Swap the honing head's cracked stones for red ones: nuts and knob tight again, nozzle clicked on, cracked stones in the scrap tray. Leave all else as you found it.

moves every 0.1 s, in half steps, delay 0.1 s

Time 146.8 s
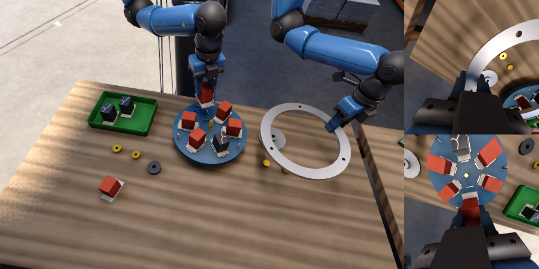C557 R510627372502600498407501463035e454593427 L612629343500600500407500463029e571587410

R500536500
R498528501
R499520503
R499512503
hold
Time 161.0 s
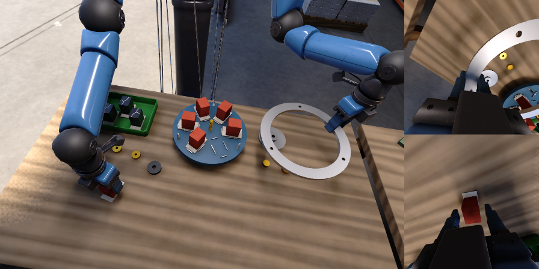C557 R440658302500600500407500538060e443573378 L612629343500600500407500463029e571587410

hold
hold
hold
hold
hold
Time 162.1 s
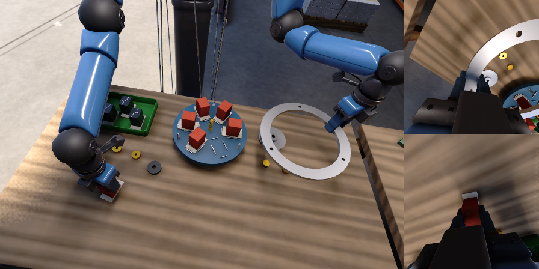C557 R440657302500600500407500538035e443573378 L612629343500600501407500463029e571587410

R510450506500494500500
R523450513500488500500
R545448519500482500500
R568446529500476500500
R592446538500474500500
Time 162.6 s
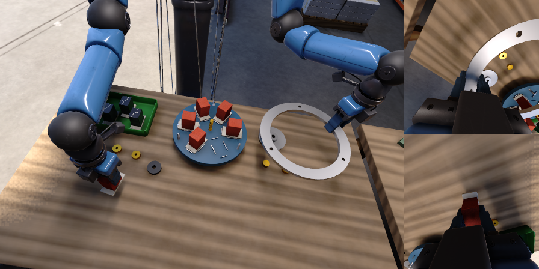C557 R445645304500600500405500530035e445578384 L612629343500600501407500463029e571587410

R611446548502474499500
R619448551502474499500
R619452551500474500500
R619456551500474500500
R619460551502474499500
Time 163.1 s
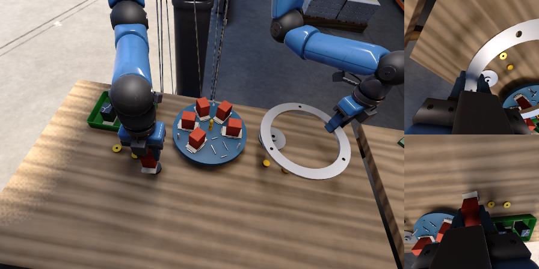C557 R475631316500600500400500505035e456583393 L612629343500600501407500463029e571587410

R621468550502474499500
R620478548500474500500
R616486548500474500500
R608490548501474497500
R589496538501476497500
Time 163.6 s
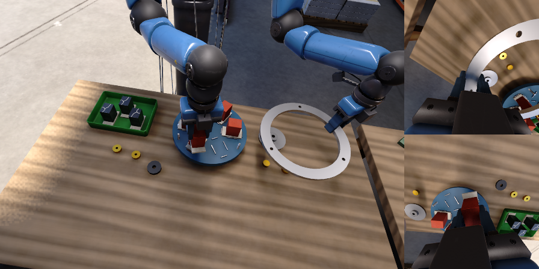C557 R507623329499600500402499480035e468582397 L612629343500600501407500463029e571587410

R567502527500480500500
R542510518500484500500
R521514509499490498500
R506524503
R499534503
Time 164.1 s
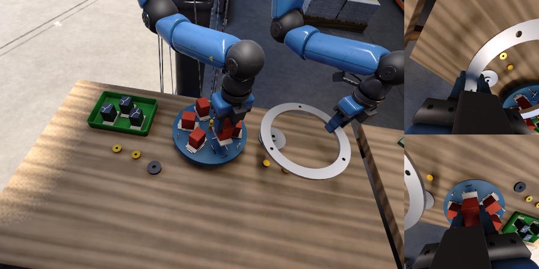C557 R524625336500600500407500464035e475580398 L612629343500600501407500463029e571587410

R499536503
R499536503
R498528501
R498520501
R498510501
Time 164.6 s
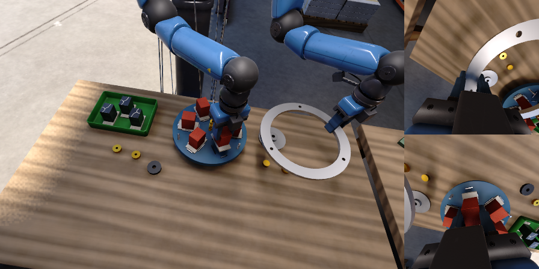C557 R524635336500600500407500464035e474581399 L612629343500600501407500463029e571587410

R499504503
hold
hold
hold
R499512503503498510500
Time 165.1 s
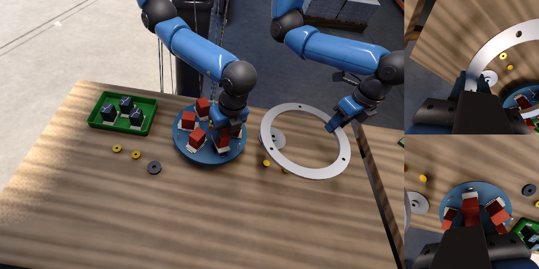C557 R524637336500600500407500464035e474581399 L612629343500600501407500463029e571587410

R497526504504498516500
R499524503502500512500
R499518503
R504510500
R508502498
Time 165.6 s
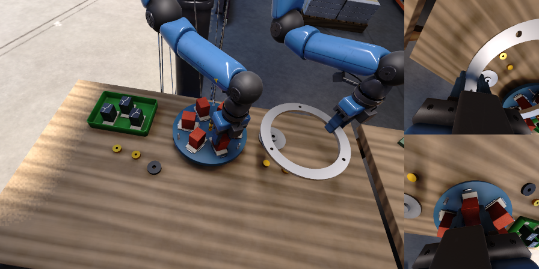C557 R524643336492600502407493463035e478579397 L612629343500600501407500463029e571587410

R510500497
R510500497
R504500498500500496500
R501500502499500489500
R495502503497500486500
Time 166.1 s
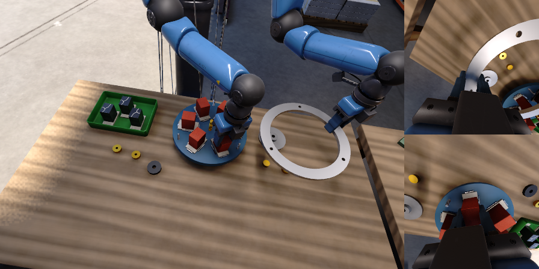C557 R525644336493600503407494463035e479577395 L611629343500600501407500463029e571587410

R493502504495500487500
R495500503498500492500
hold
R499498503
hold
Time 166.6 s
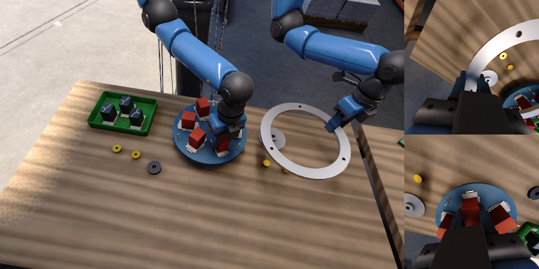C557 R524644336500600501407500463035e475581399 L612629343500600500407500463029e571587410

R498500501500500500517
hold
hold
hold
hold
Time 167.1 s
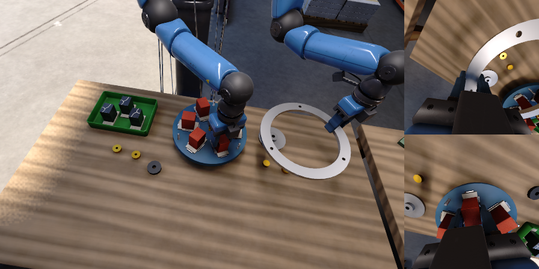C557 R524644336500600500407500463048e475581399 L612629343500600500407500463029e571587410

hold
R499496503
R499486503
R499476503
R500464500 L489496504
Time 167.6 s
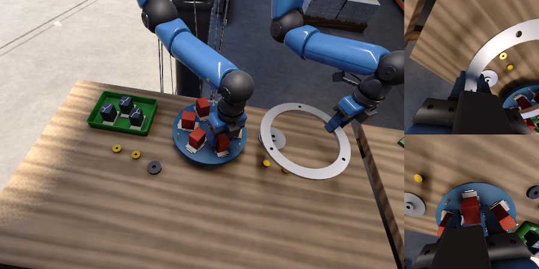C557 R524643336500600501407500463052e474581399 L612629343500600501407500463029e571587410

R498456501500500500496 L477498508
R488460502500494500500 L463498511
R474470503500488500500 L451498515
R451480502500480500500 L436498521
R429488503500474500500 L425498525
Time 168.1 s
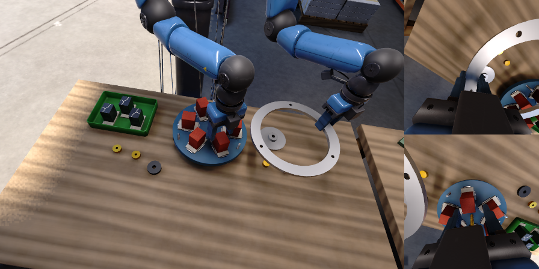C557 R521633336500600500410500457050e473582399 L603630346500600500407500463029e567589413

R402496504500472500500 L417498527
R383500503500470500500 L413500529
R374504503500470500500 L413500529
R374508503499470503500 L412500528
R374516503499470503500 L412502528
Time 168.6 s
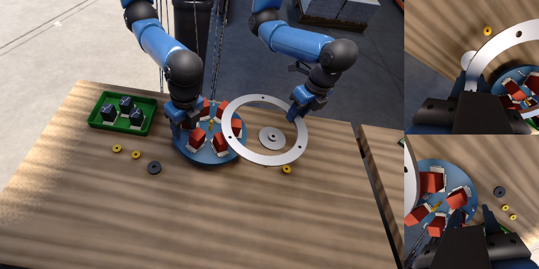C557 R491633337501600500425501434048e459588407 L580630353501600500407501462029e558593426

R374520503501472502500 L413502529
R376528502500472500500 L413502529
R376536502498470501500 L414502527
R378542503498470501500 L420502525
R387544503499472503500 L430502522
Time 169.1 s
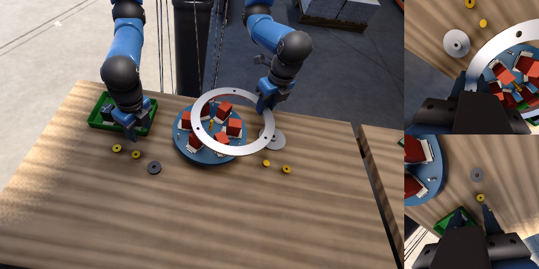C557 R457641338501600500446501416048e448592416 L557632361501600500407501462029e553594437

R405546502499474503500 L443504517
R429548500501476502500 L457504512
R456548499500482500500 L472506506
R477544499498488501500 L482508505
R491540500 L492510502
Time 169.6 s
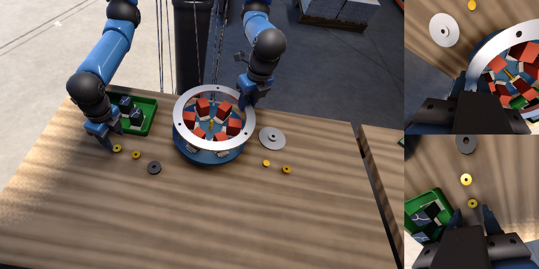C557 R437653338501600500465501406048e444592418 L545634365500600500407501463029e553594442

R498536501 L496510502
R501528502 L498506501
R501522502 L498502501
R500512500 L499498498
R500504500
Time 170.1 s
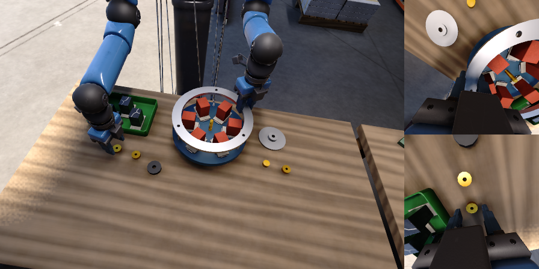C557 R436662338500600500467500406048e443592417 L544637365500600501407500463029e553594443

hold
R500500500
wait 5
L500496500
hold
hold
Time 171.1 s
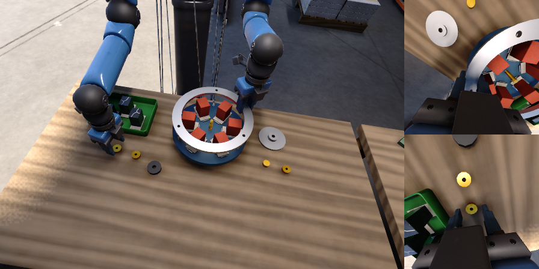C557 R436662338500600500466500406048e443592417 L545637365500600501407500463029e553594443

hold
L498504501497500506500
L496512502496500509500
L496516502
L498516501
L500512500
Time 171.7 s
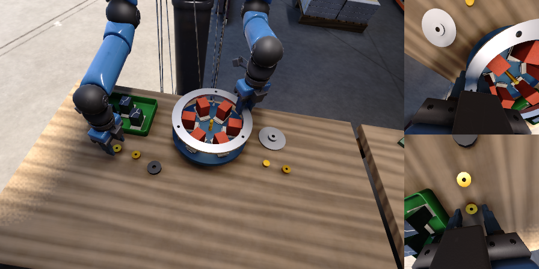C557 R436662338500600500466500406048e443592417 L544640365498600499407498463029e553594444

L500504500
hold
hold
hold
R499506503 L496504502
R498516501 L496514502499500503500
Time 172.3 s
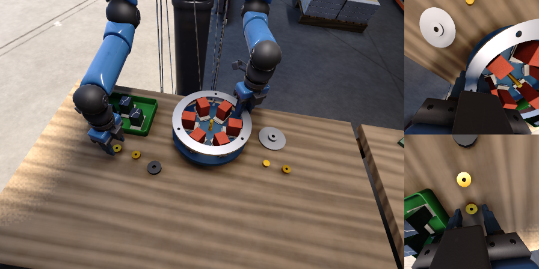C557 R436662338500600500466500406048e443592417 L545642365498600499407498463029e553594445

R498522501 L496522502
R500524500 L497528499
R500520500 L498532501
R501512502 L498528501
R499504503 L498518501
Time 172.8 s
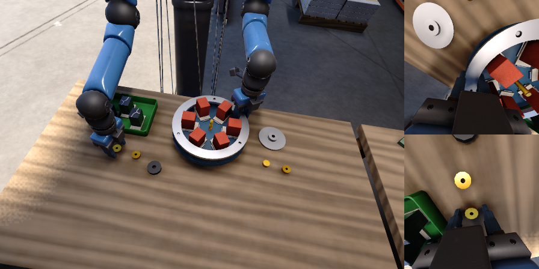C557 R436668338500600500466500406048e443592416 L544650365499600500407499463029e553594445

L498510501
hold
hold
hold
R500500500500500500469 L500500500500500500515
hold
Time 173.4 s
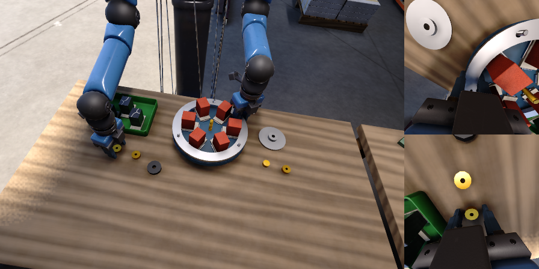C557 R436669338500600500466500406048e443592416 L544653365498600500407498463029e553594445

hold
hold
hold
hold
hold
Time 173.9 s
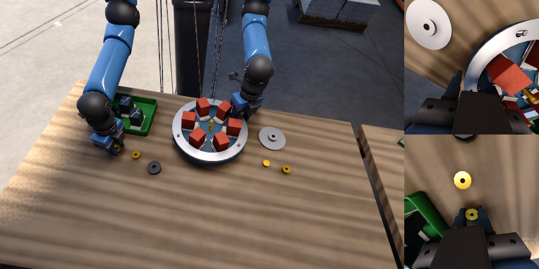C557 R436669338500600500466500406028e443592416 L544653365498600500407498463044e553594445

hold
L500498500
L500488500
L500476500
L500460500
L500446500
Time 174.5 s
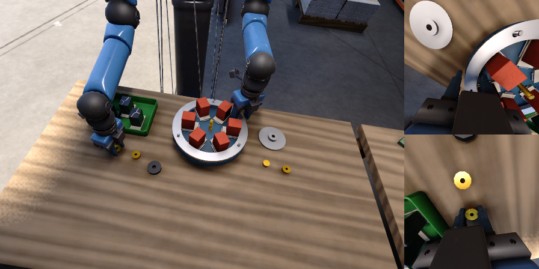C557 R436669338500600500466500406028e443592416 L544650365498600500407498463044e553594445

L500436500
L500434500500498500504
L508446493502484499500
L518464483502468499500
L532484467500448500500
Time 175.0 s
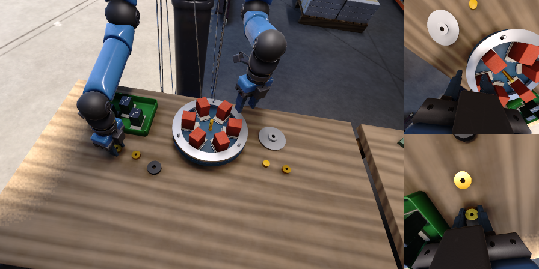C557 R436669338500600500466500406028e443592416 L545634364499600500411499455044e553594443

L546498452500432500500
L565512432502426499500
L580526417501426497500
L586544412499426498500
L587560413500424500500
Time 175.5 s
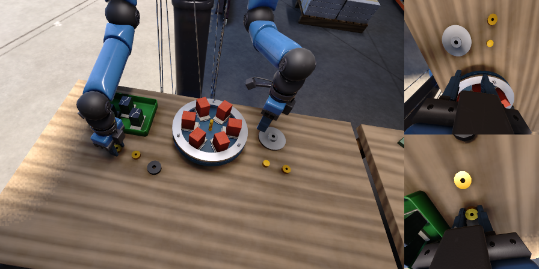C557 R436669338500600500466500406028e443592416 L562637347500600500456500410048e554593428

L582576416500424500500
L577584421499426498500
L565576435499432498500
L548560451499440498500
L529540470499456498500
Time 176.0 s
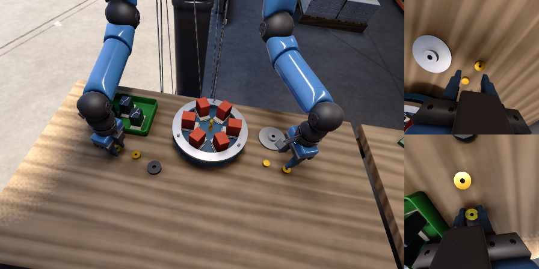C557 R436669338500600500466500406028e443592416 L582657327499600501523501403048e562586404

L515526485497474499500
L504514495497488499500
L499504498
hold
hold
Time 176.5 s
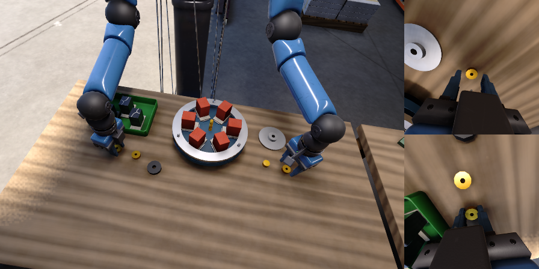C557 R436669338500600500466500406028e443592416 L585662323500600500540500408048e565583398

hold
hold
hold
R502498499
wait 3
L500508500
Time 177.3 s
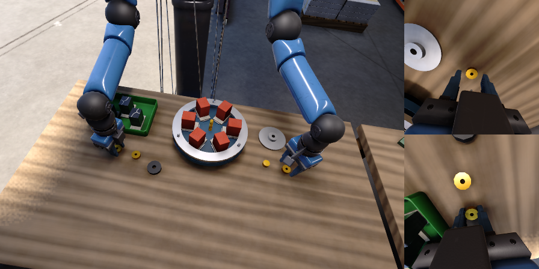C557 R436669338500600500466500406028e443592416 L585662323500600500540500408048e564583398

L502516499
L502522499
L500526500
L500520500
L500512500500500500470
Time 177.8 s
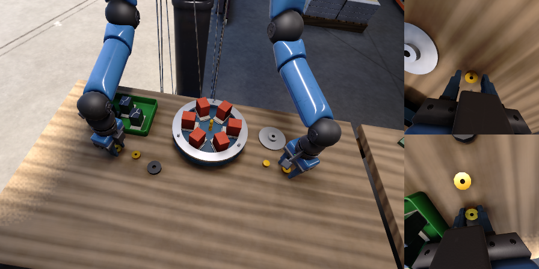C557 R436669338500600500466500406028e443592416 L585667323500600500540500408048e565582396

hold
hold
hold
hold
hold
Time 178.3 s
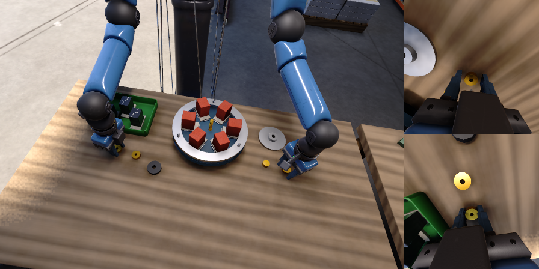C557 R436669338500600500466500406028e443592416 L585669323500600500540500408038e565581395

hold
hold
R500498500 L500498500500500500490
R500488500 L500488500
R500476500 L500476500
R499468503 L501464502
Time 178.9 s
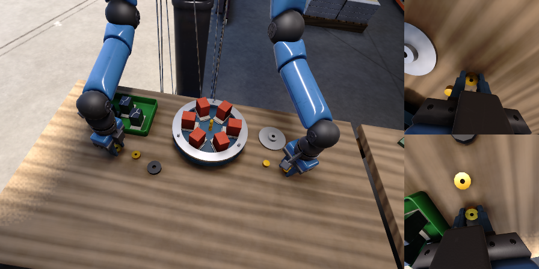C557 R436667338500600500466500406028e443592416 L585667323500600500540500408028e565581395

R501462502500496500500 L498454501500498500500
R510456501500480500500 L489448504500490500500
R522452502500458500500 L476442506500480500500
R541450505500430500500 L455440513500468500500
R563450507500410500500 L434440520500458500500
